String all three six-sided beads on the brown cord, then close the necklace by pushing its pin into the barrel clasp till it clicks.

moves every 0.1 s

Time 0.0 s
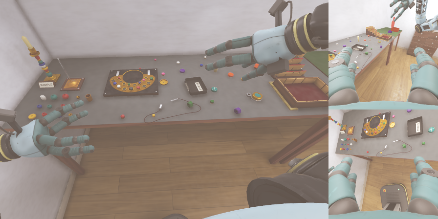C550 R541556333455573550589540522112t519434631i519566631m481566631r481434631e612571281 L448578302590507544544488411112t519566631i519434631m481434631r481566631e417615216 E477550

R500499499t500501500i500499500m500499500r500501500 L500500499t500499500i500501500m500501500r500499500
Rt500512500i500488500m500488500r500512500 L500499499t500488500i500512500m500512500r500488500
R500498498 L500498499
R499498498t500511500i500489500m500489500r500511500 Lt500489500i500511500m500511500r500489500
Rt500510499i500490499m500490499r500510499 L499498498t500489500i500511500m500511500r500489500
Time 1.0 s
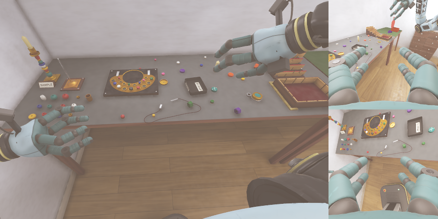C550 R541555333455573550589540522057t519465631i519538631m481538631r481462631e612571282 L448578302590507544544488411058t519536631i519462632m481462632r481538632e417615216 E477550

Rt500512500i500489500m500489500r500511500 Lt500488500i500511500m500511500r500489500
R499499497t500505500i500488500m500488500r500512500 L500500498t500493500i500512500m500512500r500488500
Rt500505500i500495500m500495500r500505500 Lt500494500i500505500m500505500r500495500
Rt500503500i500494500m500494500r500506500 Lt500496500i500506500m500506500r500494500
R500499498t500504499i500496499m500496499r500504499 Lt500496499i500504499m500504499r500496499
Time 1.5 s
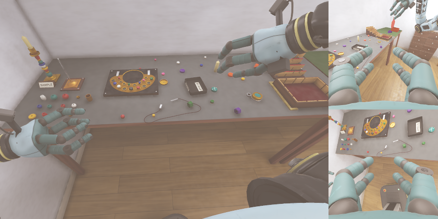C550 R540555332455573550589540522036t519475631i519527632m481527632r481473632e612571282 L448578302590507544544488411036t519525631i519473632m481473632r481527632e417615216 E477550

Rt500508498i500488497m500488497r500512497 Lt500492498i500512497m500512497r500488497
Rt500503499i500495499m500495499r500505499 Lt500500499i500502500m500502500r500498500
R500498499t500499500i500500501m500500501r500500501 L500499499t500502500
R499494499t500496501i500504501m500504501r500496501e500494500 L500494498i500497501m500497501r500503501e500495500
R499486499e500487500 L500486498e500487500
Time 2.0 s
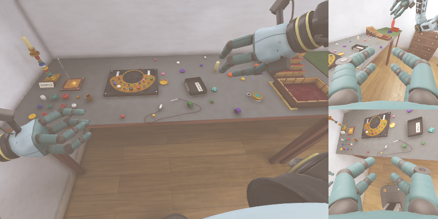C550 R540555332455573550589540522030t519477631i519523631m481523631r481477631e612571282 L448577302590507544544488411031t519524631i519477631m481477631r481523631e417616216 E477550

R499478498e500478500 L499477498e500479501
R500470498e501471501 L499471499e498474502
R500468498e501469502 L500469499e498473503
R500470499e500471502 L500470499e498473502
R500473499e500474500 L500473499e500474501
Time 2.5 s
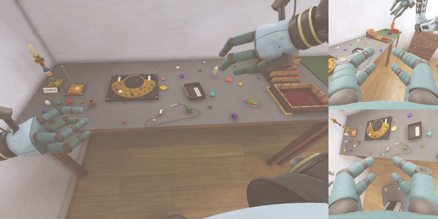C550 R540553332455573550589540522032t519476631i519524631m481524631r481476631e612569282 L448576302590507544544488411032t519524631i519476631m481476631r481524631e416615217 E477550

R500474499e500474500 L499474499e500474500
R500475498e500475499 L499475499e501475500
R499479498e499480498 L500480498e502476498
Re499488498 L500488498e503483497
hold
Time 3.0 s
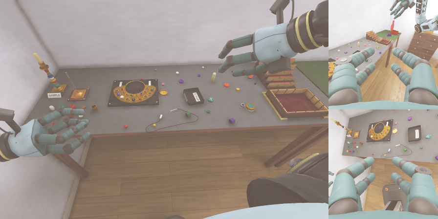C550 R540555332455573550589540522032t519476631i519524631m481524631r481476631e612570282 L448577302590507544544488411032t519524631i519476631m481476631r481524631e417615216 E477550

hold
R500499499
hold
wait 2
R498499497499500501500
R493501495496499504500
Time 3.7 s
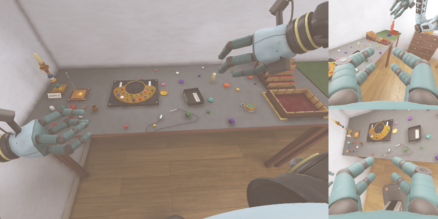C550 R540555332454573550589541521032t519476631i519524631m481524631r481476631e612571282 L448578302590507544544488411032t519524631i519476631m481476631r481524631e417615216 E477550

R486504492492497509500
R478506487486495514500
R470506482479494520500
R463504476472493526500
R458499471464493532500
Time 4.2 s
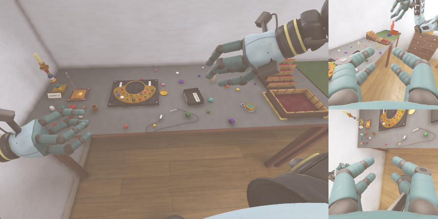C550 R530558326435570529576564514032t519476631i519524631m481524631r481476631e611573282 L448578302590507544544488411032t519524631i519476631m481476631r481524631e417615216 E477550

R456490467456493537500
R458478467447494540500
R464466472437494543500
R472455483426494544500e491521497
R483448501416494544500e490522496
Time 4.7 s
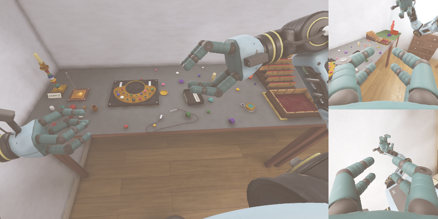C550 R513549313406531485535586462032t519476631i519524631m481524631r481476631e608581281 L448578302590507544544488411032t519524631i519476631m481476631r481524631e417615216 E477550

R494448525407493543500e488523496
R504459553398490541500e485526496
R509482578391487539500e483528495
R509516598385482537500e482528494
R501558606380479536500e481528493
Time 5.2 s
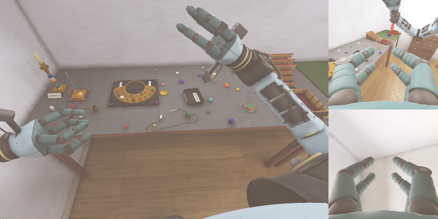C550 R513531337420440503524464410032t519476631i519524631m481524631r481476631e602591280 L448578302590507544544488411032t519524631i519476631m481476631r481524631e417615216 E477550

R487603601376476534500e479528492
R466645581374475531500e476528494
R444671547377477522500
R431668511392480506500e470522507
R433642484416481488500e469517515
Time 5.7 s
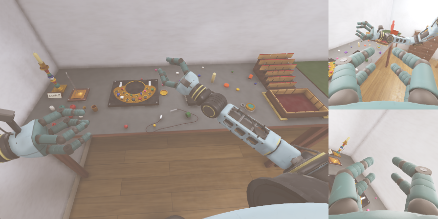C550 R497590370426486566559440554032t519476631i519524631m481524631r481476631e592602279 L448578302590507544544488411032t519524631i519476631m481476631r481524631e417615216 E477550

R445607473442480474500e468511523
R462576473463479465500e469504529
R479553478476478461500e471498533
R494537482484477461500e472493535
R504525484487477463500e473490534
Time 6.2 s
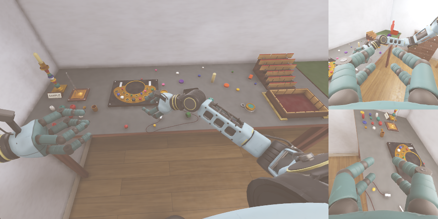C550 R481626360423556532515468593032t519476631i519524631m481524631r481476631e579604290 L448578302590507544544488411032t519524631i519476631m481476631r481524631e417615216 E477550

R511516485489478465500e475488532
R517508486490480467500e476487530
R520501487491482470500e478486526
R521496489492483474500e480486523
R521493490493485477500e482487520
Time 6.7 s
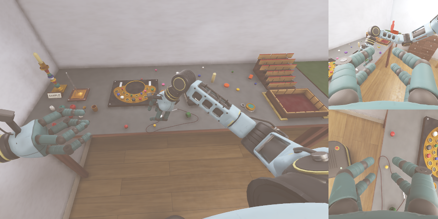C550 R489631354453588502475484595032t519476631i519524631m481524631r481476631e570599302 L448578302590507544544488411032t519524631i519476631m481476631r481524631e417615216 E477550

R519491492494487481500e485488517
R517491493494490484500e487490513
R513491495496493488500
R509494496497495492500
R505496497
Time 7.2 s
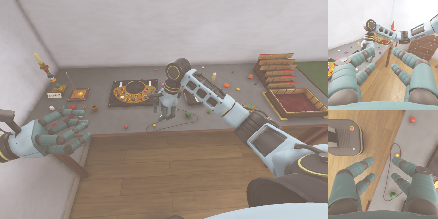C550 R496628351474596491459498591032t519476631i519524631m481524631r481476631e566595307 L448578302590507544544488411032t519524631i519476631m481476631r481524631e417615216 E477550

R502498498499499498500
hold
hold
hold
B500499500
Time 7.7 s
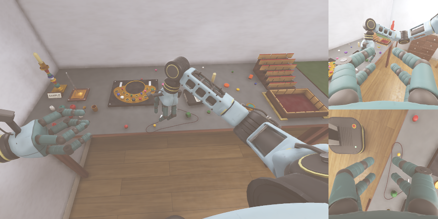C550 R496628351477597489458500591032t519476631i519524631m481524631r481476631e565594308 L448578302590507544544488411032t519524631i519476631m481476631r481524631e417615216 E477550

B501495500
B502489500
B503483501
B504477501
B505472501
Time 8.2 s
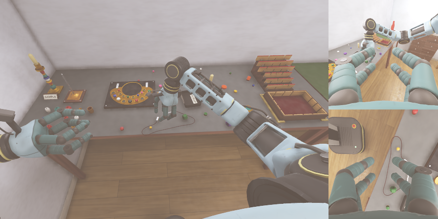C550 R497628351477597489458500591032t519476631i519524631m481524631r481476631e566594308 L448578302590507544544488411032t519524631i519476631m481476631r481524631e418615216 E477550

B506467501
B506462501
B507457502
B508452502
B509448502
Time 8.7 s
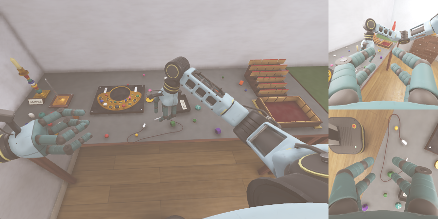C550 R497628351477597489458500591032t519476631i519524631m481524631r481476631e563594307 L448578302590507544544488411032t519524631i519476631m481476631r481524631e415615215 E477550

B509444502
B510441502
B511438502
B511435502
B511433502
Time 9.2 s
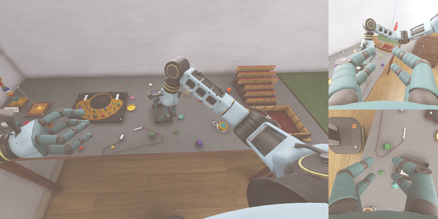C550 R497628351477597489458500591032t519476631i519524631m481524631r481476631e565594308 L448578302590507544544488411032t519524631i519476631m481476631r481524631e418615216 E477550

B512431502
B512430502
B512429503
B512429503
B512429503
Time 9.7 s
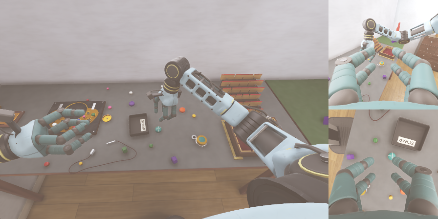C550 R496628351477597489458500591032t519476631i519524631m481524631r481476631e562594306 L448578302590507544544488411032t519524631i519476631m481476631r481524631e414615214 E477550

B512430502
B512431502
B512433502
B511435502
B511437502
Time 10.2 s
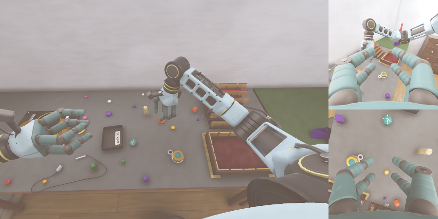C550 R496628351476597489458500591032t519476631i519524631m481524631r481476631e562594306 L448578302590507544544488411032t519524631i519476631m481476631r481524631e414615214 E477550

B510440502
B510444502
B509447502
B508451502
B507456502
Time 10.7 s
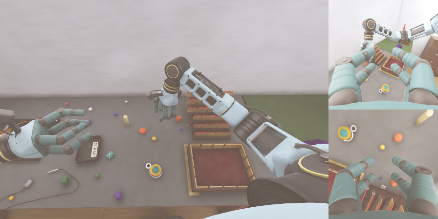C550 R496628351476597489458500591032t519476631i519524631m481524631r481476631e563594306 L448578302590507544544488411032t519524631i519476631m481476631r481524631e415615214 E477550

B507461501
B506466501
B505471501
B504476501
B503482501
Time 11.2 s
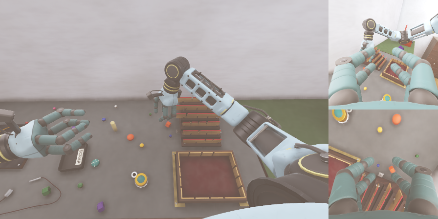C550 R496628351476597489458500591032t519476631i519524631m481524631r481476631e564594307 L448578302590507544544488411032t519524631i519476631m481476631r481524631e416615215 E477550

B502488501
B501493500
hold
hold
hold
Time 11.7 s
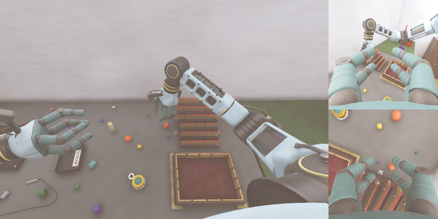C550 R496628351476597489458500591032t519476631i519524631m481524631r481476631e565594308 L448578302590507544544488411032t519524631i519476631m481476631r481524631e417615216 E477550

hold
hold
hold
E508502
E531507
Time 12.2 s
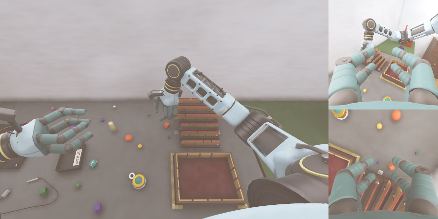C550 R497628351476597489459500591032t519476631i519524631m481524631r481476631e565594307 L449578302590507543544488411032t519524631i519476631m481476631r481524631e417615216 E478550

E564515
E597523
E619528
E625529
E613526
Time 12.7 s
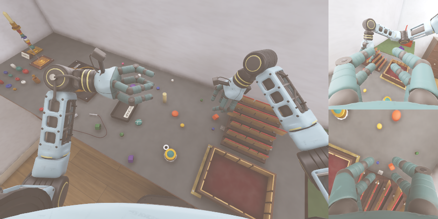C556 R553625339474597501505500600032t519476631i519524631m481524631r481476631e594592269 L488575319600507497498488401032t519524631i519476631m481476631r481524631e421613257 E505556

E584520
hold
hold
hold
hold
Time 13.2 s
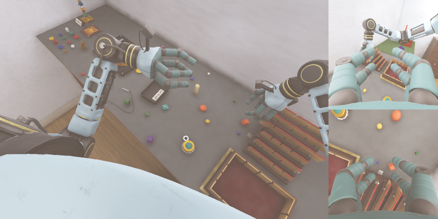C560 R583624320476597509534500594032t519476631i519524631m481524631r481476631e601591241 L514574319595507468469488406032t519524631i519476631m481476631r481524631e431612280 E522560

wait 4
L500497499498500499500
L500493498493499498500
L499487498487499497500e497500499
L499481497479499496500e494499499
L498475497472499494500e492499498
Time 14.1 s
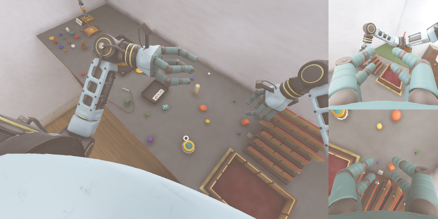C560 R583624320476597509534500594032t519476631i519524631m481524631r481476631e601590241 L514571319595502468469479407032t519524631i519476631m481476631r481524631e431612279 E522560

L496469498464500493500e492500496
L494464500456502491500e492500495
L491459502449504490500e491499494
L487456505441508489500e489499493
L483455509435513488500e488499492
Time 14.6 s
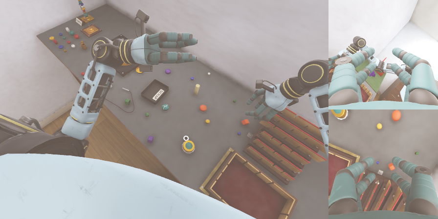C560 R583624320476597509534500594032t519476631i519524631m481524631r481476631e601590241 L512556319593473474463433436032t519524631i519476631m481476631r481524631e426611277 E522560

L479456514429518486500e488498491
L476459521423523484500e487498491
L474465527419529481500e486498490
L473473532415534479500e486498490
L474483537413539476500
